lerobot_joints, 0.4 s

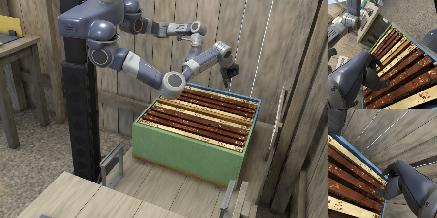R joints 1 72 -59 58 67 -64 -32, 607 106 301, 22 0 -98, 26 97 5, 25, tips 15 19 125, 15 75 126, 7 43 74, -10 39 64, -22 39 57. L joints 60 71 -77 101 106 -80 -70, 425 152 301, 19 -10 -98, 25 97 -5, 25, tips 15 -19 124, 15 -75 125, 7 -43 72, -10 -40 62, -22 -39 57. Torso joints 553. Base. Camera 477 -1337 983, -11 85 -52, 99 16 6
{"right_j1.pos": 1.0, "right_j2.pos": 72.5, "right_j3.pos": -59.1, "right_j4.pos": 57.9, "right_j5.pos": 67.0, "right_j6.pos": -64.0, "right_j7.pos": -32.3, "right_grip.pos": 26, "right_thumb_x.pos": 14.7, "right_thumb_y.pos": 18.9, "right_thumb_z.pos": 124.8, "right_index_x.pos": 15.3, "right_index_y.pos": 75.2, "right_index_z.pos": 125.7, "right_middle_x.pos": 6.6, "right_middle_y.pos": 43.1, "right_middle_z.pos": 73.5, "right_ring_x.pos": -9.8, "right_ring_y.pos": 39.4, "right_ring_z.pos": 63.7, "right_little_x.pos": -21.6, "right_little_y.pos": 39.0, "right_little_z.pos": 57.0, "left_j1.pos": 59.9, "left_j2.pos": 71.2, "left_j3.pos": -76.8, "left_j4.pos": 100.7, "left_j5.pos": 105.9, "left_j6.pos": -79.8, "left_j7.pos": -70.4, "left_grip.pos": 26, "left_thumb_x.pos": 14.7, "left_thumb_y.pos": -19.2, "left_thumb_z.pos": 123.8, "left_index_x.pos": 14.7, "left_index_y.pos": -74.8, "left_index_z.pos": 125.3, "left_middle_x.pos": 6.8, "left_middle_y.pos": -42.8, "left_middle_z.pos": 72.4, "left_ring_x.pos": -9.9, "left_ring_y.pos": -40.3, "left_ring_z.pos": 62.2, "left_little_x.pos": -21.6, "left_little_y.pos": -39.3, "left_little_z.pos": 57.4, "t1.pos": 553.4, "forward.pos": 0.0, "left.pos": 0.0, "turn_left.pos": 0.0}

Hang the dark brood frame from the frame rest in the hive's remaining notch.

{"right_j1.pos": 2.6, "right_j2.pos": 72.4, "right_j3.pos": -60.1, "right_j4.pos": 67.7, "right_j5.pos": 64.6, "right_j6.pos": -67.5, "right_j7.pos": -23.8, "right_grip.pos": 45, "right_thumb_x.pos": 14.8, "right_thumb_y.pos": 5.8, "right_thumb_z.pos": 124.7, "right_index_x.pos": 14.9, "right_index_y.pos": 88.0, "right_index_z.pos": 125.8, "right_middle_x.pos": 6.6, "right_middle_y.pos": 43.3, "right_middle_z.pos": 73.6, "right_ring_x.pos": -9.8, "right_ring_y.pos": 40.0, "right_ring_z.pos": 66.1, "right_little_x.pos": -21.4, "right_little_y.pos": 38.9, "right_little_z.pos": 59.8, "left_j1.pos": 69.4, "left_j2.pos": 71.1, "left_j3.pos": -75.2, "left_j4.pos": 112.4, "left_j5.pos": 108.8, "left_j6.pos": -82.8, "left_j7.pos": -66.3, "left_grip.pos": 46, "left_thumb_x.pos": 14.6, "left_thumb_y.pos": -5.0, "left_thumb_z.pos": 123.9, "left_index_x.pos": 14.7, "left_index_y.pos": -88.3, "left_index_z.pos": 125.3, "left_middle_x.pos": 5.8, "left_middle_y.pos": -43.8, "left_middle_z.pos": 74.1, "left_ring_x.pos": -9.9, "left_ring_y.pos": -40.2, "left_ring_z.pos": 65.1, "left_little_x.pos": -21.3, "left_little_y.pos": -38.9, "left_little_z.pos": 59.8, "t1.pos": 553.7, "forward.pos": 0.0, "left.pos": 0.0, "turn_left.pos": 0.0}
